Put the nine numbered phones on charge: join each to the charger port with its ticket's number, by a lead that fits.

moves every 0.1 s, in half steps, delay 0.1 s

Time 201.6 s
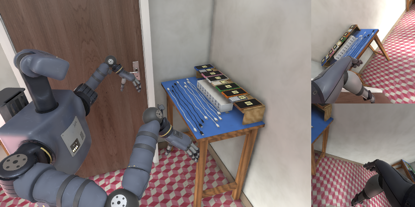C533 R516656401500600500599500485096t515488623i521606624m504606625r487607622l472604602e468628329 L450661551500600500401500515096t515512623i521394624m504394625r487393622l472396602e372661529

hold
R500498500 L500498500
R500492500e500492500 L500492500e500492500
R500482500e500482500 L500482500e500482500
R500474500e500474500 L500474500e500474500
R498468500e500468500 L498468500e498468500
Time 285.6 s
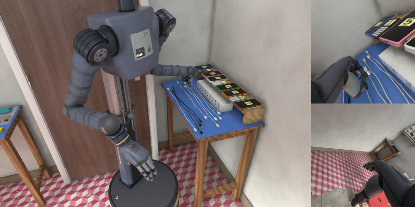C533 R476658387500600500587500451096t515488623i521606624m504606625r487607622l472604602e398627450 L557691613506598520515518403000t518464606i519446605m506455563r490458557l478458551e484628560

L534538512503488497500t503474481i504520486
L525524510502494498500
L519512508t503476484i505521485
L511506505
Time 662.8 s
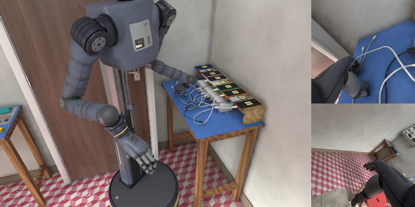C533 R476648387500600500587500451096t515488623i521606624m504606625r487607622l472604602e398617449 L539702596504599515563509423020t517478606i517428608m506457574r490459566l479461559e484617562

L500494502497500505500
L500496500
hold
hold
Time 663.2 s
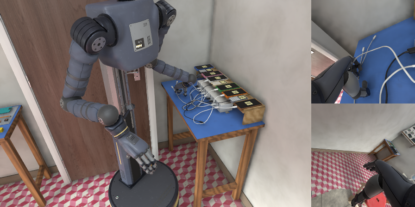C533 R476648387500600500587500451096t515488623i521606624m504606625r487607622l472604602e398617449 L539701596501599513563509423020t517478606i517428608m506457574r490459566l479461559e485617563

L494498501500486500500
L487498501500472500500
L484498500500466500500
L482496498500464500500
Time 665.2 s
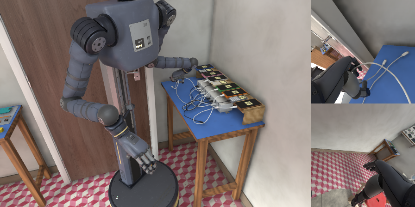C533 R476648387500600500587500451096t515488623i521606624m504606625r487607622l472604602e398617449 L531679604495599511594509468020t517478606i517428608m506457574r490459566l479461559e485617564

hold
L504516491500504500500
L510536484500508500500
L513552476500514500500
L514556474500518500500
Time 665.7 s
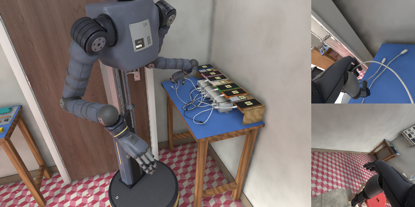C533 R476648387500600500587500451096t515488623i521606624m504606625r487607622l472604602e398617449 L532684602495599511593509464020t517478606i517428608m506457575r490459566l479461559e486618562

L513550476500516500500
L512538482500514500500
L506524489500510500500
L503514495500508500500
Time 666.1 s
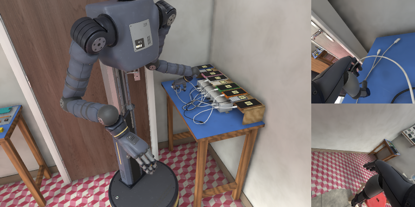C533 R476648387500600500587500451096t515488623i521606624m504606625r487607622l472604602e398617449 L535693597496599512589509454020t517478606i517428608m506457575r490459566l479461559e488619560

L502508498
hold
L500500500
hold
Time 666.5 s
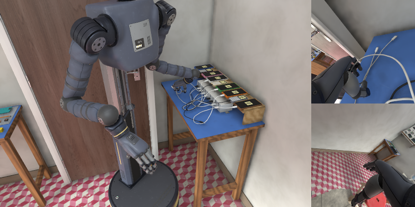C533 R476648387500600500587500451096t515488623i521606624m504606625r487607622l472604602e398617449 L536695597496599512587509451020t517478606i517428608m506457575r490459566l479461559e488619560

Lm499503499r500502500l501501500
Lm499499503r500500503l501500503
Lm499499504r499500503l500500503
Lm500499504r499500503l499500503
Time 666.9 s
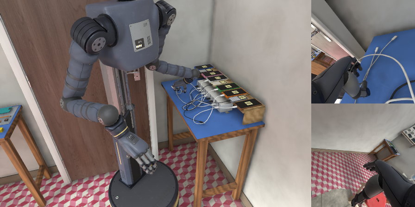C533 R476648387500600500587500451096t515488623i521606624m504606625r487607622l472604602e398617449 L535695597496599512587509451020t517478606i517428608m505457576r490460568l479461561e488619560

Lm500499504r499499503l499500503
Lm500499504r499499503l500500503
Lm500499504r500499504l500500503
Lm500498504r500499504l500499503
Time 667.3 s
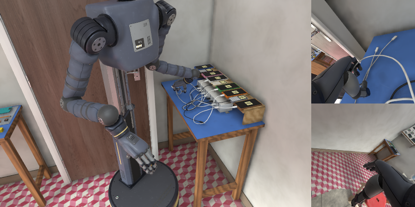C533 R476648387500600500587500451096t515488623i521606624m504606625r487607622l472604602e398617449 L535695597496599512587509451021t517478606i517428608m505456581r488459572l478461565e488619560

Lm500498504r500499504l500499503
Lm500498504r500499504l500499503
Lm500498504r500499504l500499503
Lm500498504r500499504l500499503
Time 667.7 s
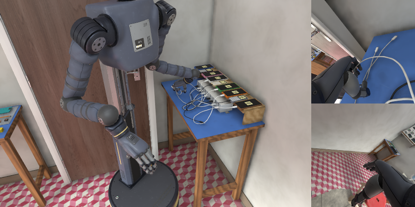C533 R476648387500600500587500451096t515488623i521606624m504606625r487607622l472604602e398617449 L535695597496599512587509451022t517478606i517428608m506455586r489458578l478460569e488619560

Lm500498504r500498504l500499503
Lm500498504r500498504l499499503
Lm500498504r500498504l499499503
Lm499497504r500498504l500498503
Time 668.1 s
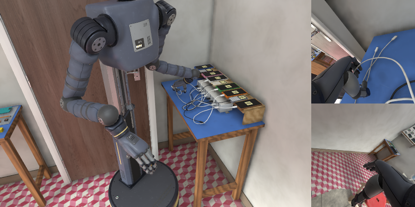C533 R476648387500600500587500451096t515488623i521606624m504606625r487607622l472604602e398617449 L535695597496599512587509451023t517478606i517428608m506452591r489456582l477459573e488619560

Lm499497504r500498504l500498503
Lm500497504r500498504l500498503
Lr500498503l500498503
Lm501497504r500497503l500498503
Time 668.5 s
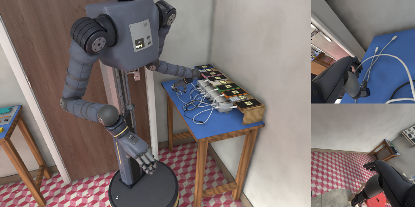C533 R476648387500600500587500451096t515488623i521606624m504606625r487607622l472604602e398617449 L535695597496599512587509451024t517478606i520427608m505451595r489454587l477457577e488619560

Lr500497503l500498503
Lm501497504r499497503l500498503
Lr499497503l500498503
Lm501497504r500497503l500498503
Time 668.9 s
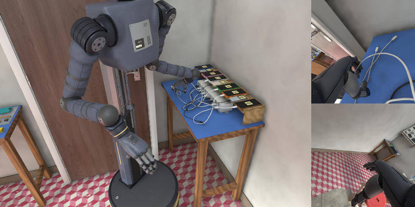C533 R476648387500600500587500451096t515488623i521606624m504606625r487607622l472604602e398617449 L535695597496599512587509451025t517478606i520426608m505450598r488450591l477454581e488619560

Lr499497503l500497503
Lm500496504r500497503l500497503
Lr500497503l500497503
Lm500496504r500497503l500497503
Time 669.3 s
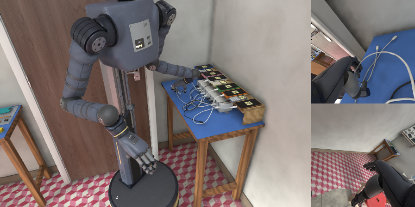C533 R476648387500600500587500451096t515488623i521606624m504606625r487607622l472604602e398617449 L535695597496599512587509451025t517478606i518426608m505449600r488447595l477451584e488619560

Lm500496503
Lm500496503r500499502l500499502
Lm500496503l500499502
Lm500496503r500499502
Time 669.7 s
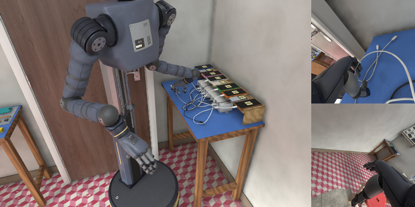C533 R476648387500600500587500451096t515488623i521606624m504606625r487607622l472604602e398617449 L535695597496599512587509451027t517478606i517427608m505446604r488444598l477449588e488619560

Lm500496503l500499502
Lm500496503r500499502
Lm500496503
Lm500496503r500500502l500499502
hold
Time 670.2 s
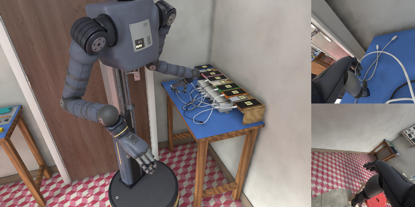C533 R476648387500600500587500451096t515488623i521606624m504606625r487607622l472604602e398617449 L535695597496599512587509451029t517478606i517427608m505441608r488443600l476447590e488619560

Lm500497502r500500502
Lm500498502r500499502l500499502
Li501502501m500503501r500503501l500502501
Lm500495503r500496503l500498502
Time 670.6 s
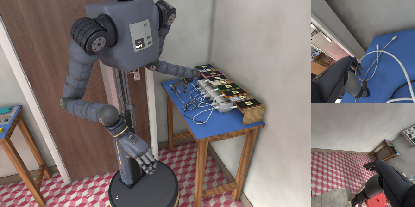C533 R476648387500600500587500451096t515488623i521606624m504606625r487607622l472604602e398617449 L535695597496599512587509451030t517478606i517427608m504439610r488443602l476446592e488619560

Li501502501m500495503l500497502
Li501503501r501495503l500496502
Li501503501m500495502r500495502l500498502
Li501503501m500495502r500496502l500499501
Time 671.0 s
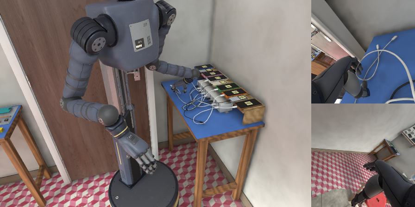C533 R476648387500600500587500451096t515488623i521606624m504606625r487607622l472604602e398617449 L535695597496599512587509451030t517478606i519430609m504435613r488439606l476444595e488619560

Li501503501m500496502r500497502l500499501
Li501503501m500497502l500499501
Li501503501r500499502
Li501503501m500498502r500499502l500499501
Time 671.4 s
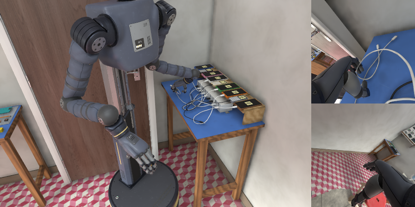C533 R476648387500600500587500451096t515488623i521606624m504606625r487607622l472604602e398617449 L535695597496599512587509451031t517478606i520434611m504430616r488435608l476442596e488619560

Li501503501r500498502l500499501
Li500503501l500499501
Li500503501m500499502r500498502l500499501
Li500503501l500499501
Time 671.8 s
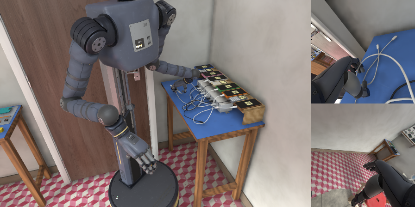C533 R476648387500600500587500451096t515488623i521606624m504606625r487607622l472604602e398617449 L535695597496599512587509451030t517478606i521438613m504428619r488433611l476441598e488619560

Lm500499502l500499501
Li500501501m500498502r500499501l500499501
Li500500501r500499501l500499501
L498498502i500499501m500498501r500499501l500499501
L493498503i500499501m500498501r500499501l500499501
L491496504i500499501m500498501r500499501l500499501
L489492504i500499501m500498501r500499501l500499501
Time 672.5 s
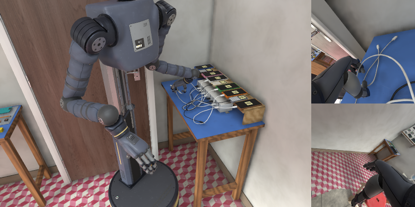C533 R477648387500600500587500451096t515488623i521606624m504606625r487607622l472604602e398617449 L535695597496599512587509451031t517478606i521439614m504425621r488431613l476439600e488619560

L489486504i500499501m500499501r500499501l500499501e486492509
L489482504i500499501m500499501r500498501l500499501
L491478504i500499501m500499501r500498501l500499501
L491474504i500499501m500499501r500499501l500499501
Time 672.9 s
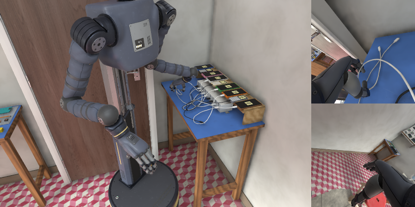C533 R476648387500600500587500451096t515488623i521606624m504606625r487607622l472604602e398617449 L533692598497599512587509451033t517478606i521438616m504423623r488429615l476438601e484617561

L497470505i500499501m500499501r500499501l500499501
L499466506i500499501m500499501r500499501l500498501
L500466508i500499501m500498501r500499501
L500470510i500499501r500499501l500498501
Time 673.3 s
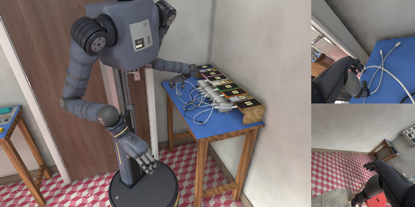C533 R476648387500600500587500451096t515488623i521606624m504606625r487607622l472604602e398617449 L532685599497599512587509451034t517478606i521436617m504421624r488427616l476436603e481616562

L501482506i500499501m500499501r500499501
Li500499501m500499501r500499501l500499501
Li500499501r500499501l500499501
Li500499501r500499501l500499501
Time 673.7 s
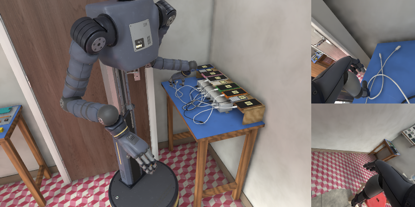C533 R476648387500600500587500451096t515488623i521606624m504606625r487607622l472604602e398617449 L532682600497599512587509451036t517478606i521435618m504420625r488426617l476434604e481616563

L500500500i500499501r500498501l500499501
Li500499501l500498501
Li500498501r500498501
Ll500498501
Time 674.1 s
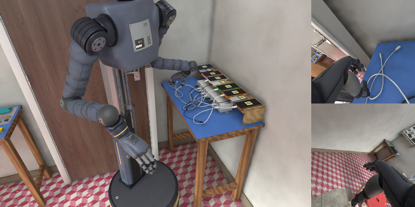C533 R476648387500600500587500451096t515488623i521606624m504606625r487607622l472604602e398617449 L532682600496599512587509451037t517478606i521433620m504419625r488424618l475433605e481616563

Li500498501r500499501
Lr500499501l499498501
L500500508500498500500t501495500i495488491m501531476r501531478l503525483
L502500529t501490500i495493487m502537449r502537446l504531456
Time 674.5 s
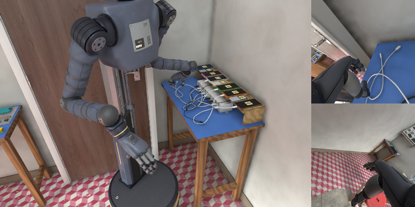C533 R476648387500600500587500451096t515488623i521606624m504606625r487607622l472604602e398617449 L532682600496599512587509451037t517478606i521431620m504421625r488424619l475431606e481616563

L503502550498496500500t501492500i497497489l502523457
L504502564498494502500i499506495l501504474e523490536
L507502571498494502500t500498500i501510499
L506502575498492500500t500499500i501510500
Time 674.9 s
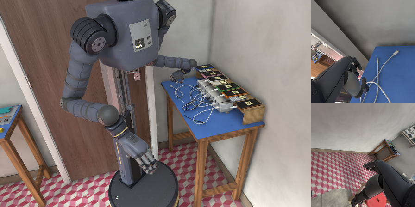C533 R476648387500600500587500451096t515488623i521606624m504606625r487607622l472604602e398617449 L533683613495599511589509455011t518469606i517430608m506456575r490460566l479461560e486614570

L504502575496492499500t501493497i501504498m500500498r500500499l500500498
L504502575498494500500t500503500i500502500m501500500r500500501l500500499
L506502575498494500500t499502501i500503501r500500501
L504502575498494502500t500498499i501508498m500500499r500500499
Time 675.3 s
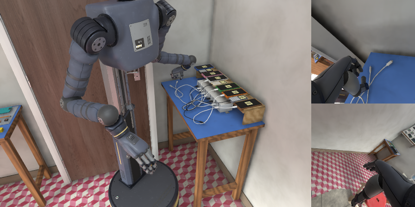C533 R476648387500600500587500451096t515488623i521606624m504606625r487607622l472604602e398617449 L534683629495600508591508459007t518468606i518436608m507457574r490460566l479461559e493612577

L505502569498494502500t502482490i504519489m500500497r500500497l500500498
L505502559498494500500t501498499i501503499m499500500r500500499l501500500
L504502546t500506503i499494504m500500502r500500501
L501500533500496500500t499508504r500500502l500500502
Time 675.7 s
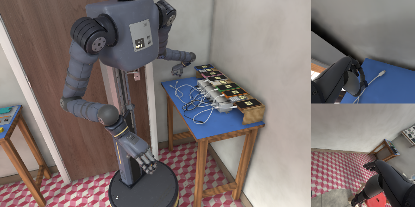C533 R477648387500600500587500451096t515488623i521606624m504606625r487607622l472604602e398617449 L534684642495600506593507463000t518463604i519443606m506457573r490460565l479461559e502609583

L500498520l500500501
L502500511
L501500506
hold
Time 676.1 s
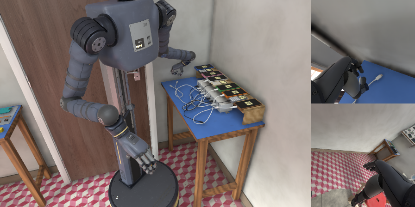C533 R476648387500600500587500451096t515488623i521606624m504606625r487607622l472604602e398617449 L535684645495600506593507464005t518467606i518439608m506457574r490460566l479461560e505608584

hold
hold
R500504500 L500504500
R500516500e500516500 L500516500e499512504
R500534500e500534500 L500532498e497530503
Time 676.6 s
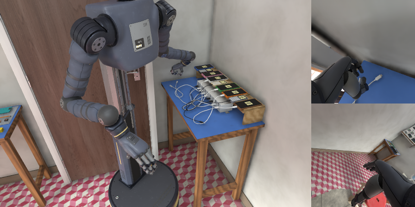C533 R477649387500600500587500451096t515488623i521606624m504606625r487607622l472604602e398617449 L535685645495600506593507464005t517467606i518439608m506457574r490460566l479461560e505608584

R500546500e500544500 L500544500e500542502
R500546500e500544502 L500548500e502544500
R500542500e500544500 L500542500e500542500
R500528500e500536498 L500528498e496536501
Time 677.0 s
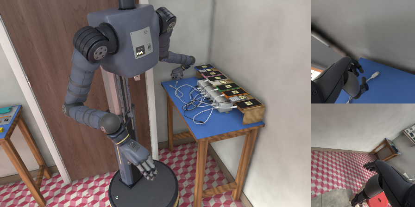C533 R477658387500600500587500451096t515488623i521606624m504606625r487607622l472604602e398625450 L534694645494600506593507464005t517467606i518439608m506457574r490460566l479461560e505615584

hold
hold
hold
L500502500
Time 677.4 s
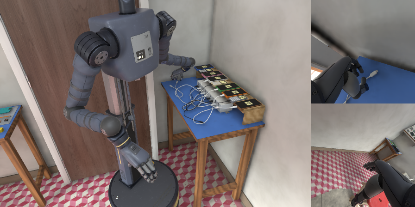C533 R477660387500600500587500451096t515488623i521606624m504606625r487607622l472604602e398629449 L534696645494600506593507464005t517467606i518439608m506457574r490460566l479461560e504619585

R500502500
L501504504
L502514517498498500500
L505524526
L507530524498498500500
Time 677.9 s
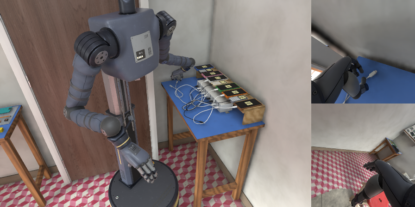C533 R476661387500600500587500451096t515488623i521606624m504606625r487607622l472604602e398629449 L535698646494600506593507465005t517467606i518439608m506457574r490460566l479461560e507619585

L504530517500498502500
L502524509
L500516502
hold
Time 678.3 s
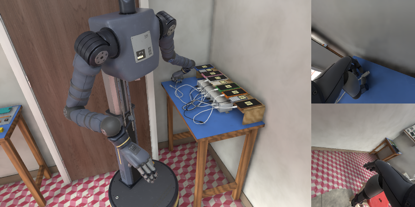C533 R477661387500600500587500451096t515488623i521606624m504606625r487607622l472604602e398629449 L536704650494600504594507466005t517467606i518439608m506457574r490460566l479461560e517617586

Lt500501501
hold
hold
Lt500496501i500505500
hold
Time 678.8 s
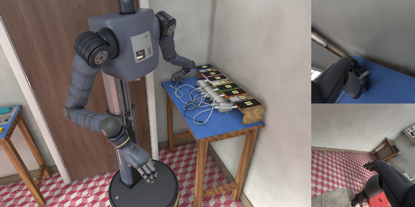C533 R477661387500600500587500451096t515488623i521606624m504606625r487607622l472604602e398629449 L536704650494600505594507466004t517467605i518439608m506457574r490460566l479461560e518617586

Li500505500
L498504500t500501500i500501499
Lt501498498i501504497m500500498r500500498l500500499
Lt501495497i501506496m500500497r500500497l501500497
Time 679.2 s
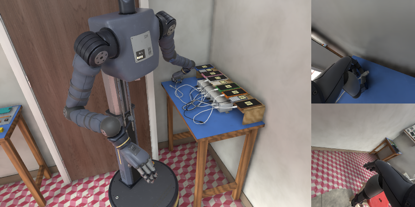C533 R476661387500600500587500451096t515488623i521606624m504606625r487607622l472604602e398629449 L536704650494600505594507466001t517465605i518442608m507457574r490460566l479461559e518617586

Lt501494497m500500497r500500497
Lt501493498i501507497m500500497r500500497l501499497
Lm500500497r500500497
Lm500500497r500500497l500500498
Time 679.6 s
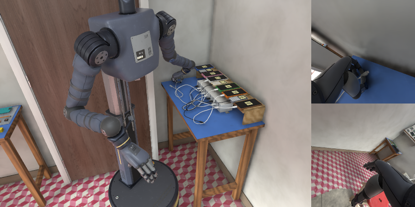C533 R477661387500600500587500451096t515488623i521606624m504606625r487607622l472604602e398629449 L536704650494600505594507466000t517465605i518443607m507456570r490460562l479460556e518617586

Lm500500497r500500497l500500498
hold
Lm500500497r500499497l500499498e502510490
Le506516481
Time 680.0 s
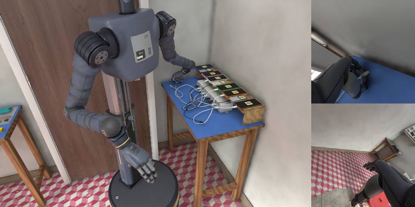C533 R476661387500600500587500451096t515488623i521606624m504606625r487607622l472604602e398629449 L536704650494600505594507466000t517464605i518443608m507456566r490460559l479460553e518618585

Lm500500497l500499498e511516478
Lm500499498r500499499e515514479
Le515512479
hold
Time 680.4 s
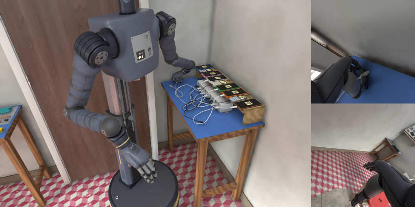C533 R477661387500600500587500451096t515488623i521606624m504606625r487607622l472604602e398630449 L536704650494600505594507466000t518464605i518443608m507456563r490459557l478459552e520620582

Lm500499499r499499499l500499499
hold
hold
L498488498t501489495i502511494m500500501l500500501e490510490
L502472492500502500500t502485492i503515491
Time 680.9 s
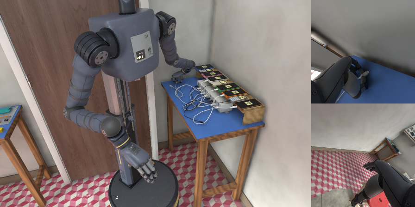C533 R476661387500600500587500451096t515488623i521606624m504606625r487607622l472604602e398629449 L536704650494600505594507466001t518464606i518443608m507455562r490458556l478458551e521621581

L506456481502514498500t502485491i503515490r500499500l501500500
L511448468507526497500t502484491i504516490
L515450452507534497500i503516489m500500499
L521454443507536497500
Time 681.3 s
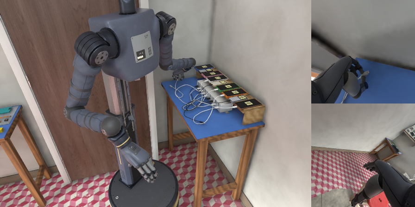C533 R477661387500600500587500451096t515488623i521606624m504606625r487607622l472604602e398630449 L538695645496600508589507454000t518464605i518443608m507455563r490457556l478458551e510627574

L526458440507536497500
L527462441506538499500
L531466441502538500500
L537468445499536504500
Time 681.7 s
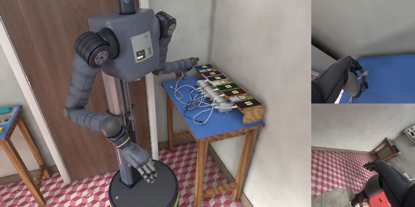C533 R477661387500600500587500451096t515488623i521606624m504606625r487607622l472604602e398630449 L543686633500599513573509433000t518464606i519443608m507455563r490457556l478458551e496631565

L544472448499536504500
L550476450499538504500e487496501
L555480455499538506500
L560482462497536505500
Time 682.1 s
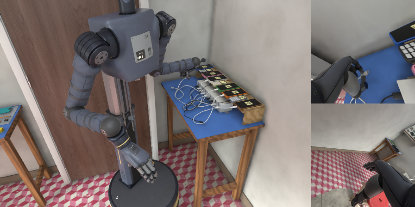C533 R477661387500600500587500451096t515488623i521606624m504606625r487607622l472604602e398630449 L553680622500599513552511415000t518464606i519443608m507455563r490457556l478458551e491631562

L565486473497534503500
L567488482499534504500
L561492495499526504500
L551496503498518502500
